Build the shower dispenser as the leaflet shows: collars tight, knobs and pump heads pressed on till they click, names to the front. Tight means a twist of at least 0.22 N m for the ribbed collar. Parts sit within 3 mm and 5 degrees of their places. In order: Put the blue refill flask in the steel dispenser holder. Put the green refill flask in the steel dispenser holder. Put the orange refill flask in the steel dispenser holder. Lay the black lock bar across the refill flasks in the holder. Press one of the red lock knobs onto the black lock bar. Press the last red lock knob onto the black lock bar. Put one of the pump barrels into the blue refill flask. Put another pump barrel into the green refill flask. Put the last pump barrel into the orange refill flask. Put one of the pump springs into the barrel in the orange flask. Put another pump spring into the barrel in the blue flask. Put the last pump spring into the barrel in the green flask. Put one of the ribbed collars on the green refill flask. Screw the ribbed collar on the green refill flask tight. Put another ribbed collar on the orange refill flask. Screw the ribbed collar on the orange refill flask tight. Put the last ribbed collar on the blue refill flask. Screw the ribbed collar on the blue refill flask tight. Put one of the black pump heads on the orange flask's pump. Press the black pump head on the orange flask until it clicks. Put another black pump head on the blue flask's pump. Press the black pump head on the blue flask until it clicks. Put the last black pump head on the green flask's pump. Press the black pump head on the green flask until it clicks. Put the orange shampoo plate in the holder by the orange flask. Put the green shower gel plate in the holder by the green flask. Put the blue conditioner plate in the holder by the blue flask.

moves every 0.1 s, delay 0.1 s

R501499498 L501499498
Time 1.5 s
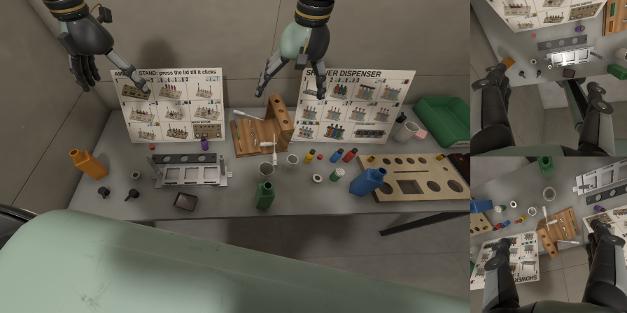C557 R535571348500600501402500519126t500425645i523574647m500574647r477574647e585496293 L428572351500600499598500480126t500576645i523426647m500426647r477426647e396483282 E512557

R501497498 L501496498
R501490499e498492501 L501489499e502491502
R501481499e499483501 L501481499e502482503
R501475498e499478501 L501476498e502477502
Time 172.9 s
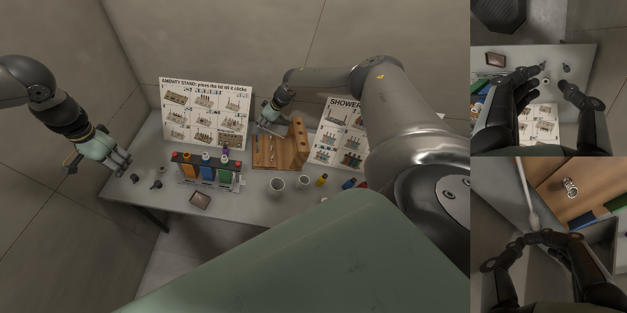C555 R536670420472594518445500417029t500453645i523478616m500499640r477504644e578562345 L409621327500600500404500527030t500524645i523478647m500477647r477478646e384518262 E474555

R497519501i500500497
R495514500
R496507499i500500497
Ri500500497
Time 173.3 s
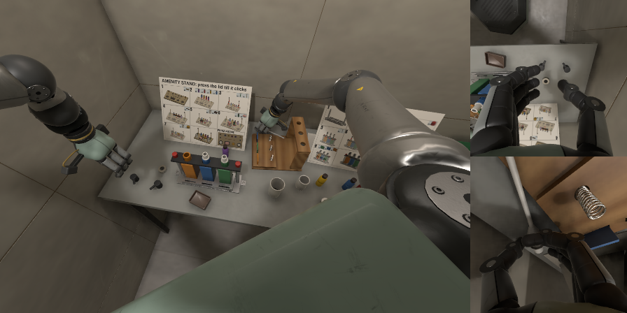C555 R535678421472594518445500417029t500453645i523478613m500499640r477504644e573568345 L409621327500600500404500527030t500524645i523478647m500477647r477478646e384518262 E474555

hold
Ri500500497
Rt500504500i500500497m500496497
Rt500512500m500495496
Ri500500497
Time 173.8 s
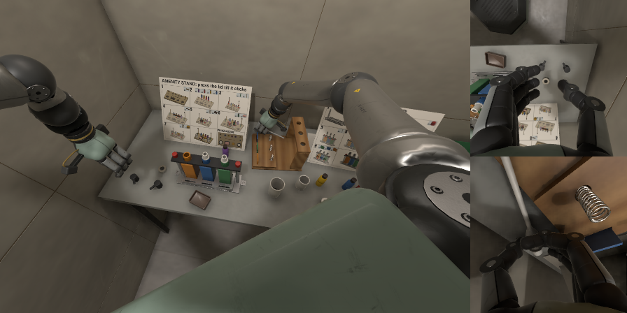C555 R535678421472594519445500417023t500456645i523477608m500496638r477504644e573568345 L409621327500600500404500527030t500524645i523478647m500477647r477478646e384518263 E474555

Rt500512500m500497497
Rt500512499i500500497m500497497
Rt500513498i500500497m500496497
Rt500513498m500494496
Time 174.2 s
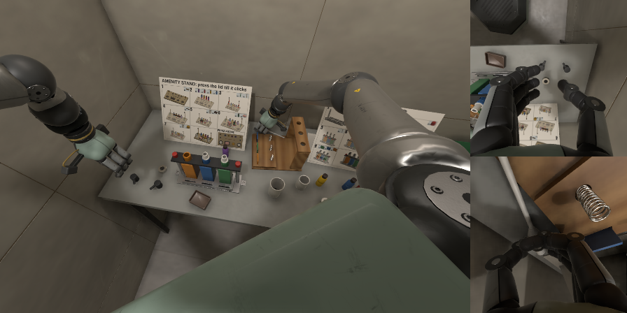C555 R535678421472594519445500417013t500465645i523477604m500496636r477504644e573567345 L409621327500600500404500527030t500524645i523478647m500477647r477478646e384518263 E474555

Rt500513497i500500497
Rm500494495
Ri500500498m500494496
Rt500512498i500500498
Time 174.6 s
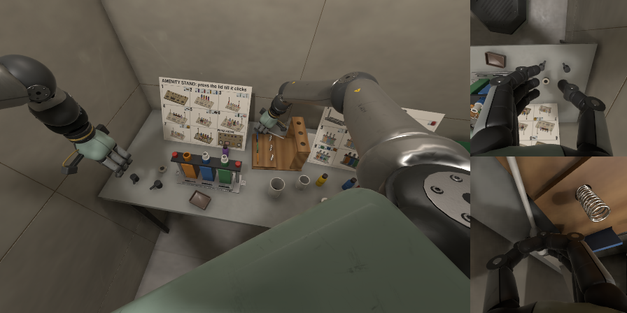C555 R535678421472594519445500417013t500468645i523478601m500498637r477504644e573568345 L409621327500600500404500527030t500524645i523478647m500477647r477478646e384518263 E474555

Rt500511498i500500498
hold
Lt500501500i500498500m500499500r500498500
R502495498 Lt500505500i500495500m500496500r500495500
R503489497 Lt500507500i500492500m500493500r500492500
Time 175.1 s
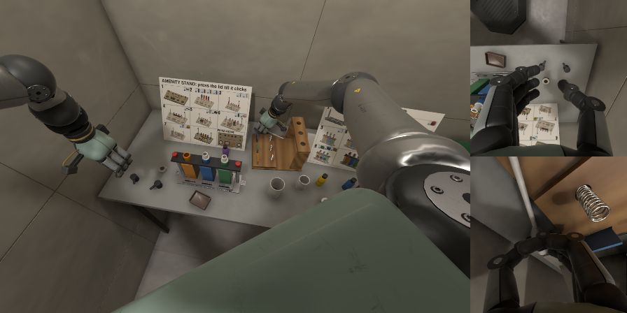C555 R535678421472594519445500417013t500469645i523478600m500499637r477504644e574567345 L409621327500600500404500527032t500526645i523476647m500476647r477476646e384518262 E474555

R503479496
R501470495
R496459493e514472500 L500499498
R491452491e513468499
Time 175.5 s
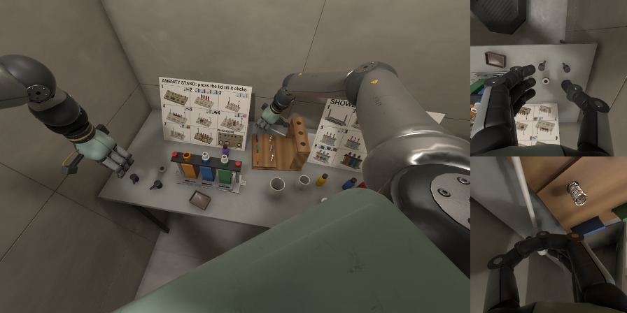C555 R535666420472594519445500417012t500469645i523478600m500499637r477504644e581558344 L409621327500600500404500527043t500531645i523470647m500470647r477470646e384518262 E474555

R489448491
R489448491
R489448491
R490447492
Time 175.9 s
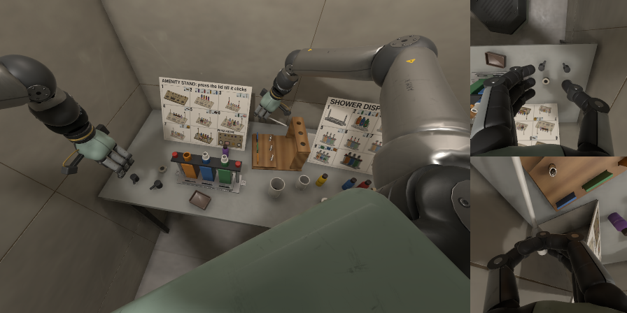C555 R531643416472594519445501417012t500469645i523478600m500499637r477504644e588545342 L409621327500600500404500527044t500531645i523470647m500470647r477470646e384519263 E474555

R494447495 L503499499500506498500
R496446497e501476497 L508499500499513495500
R498446498e499475497 L513499501498520492500
R498447498e496477498 L516499502498525490500
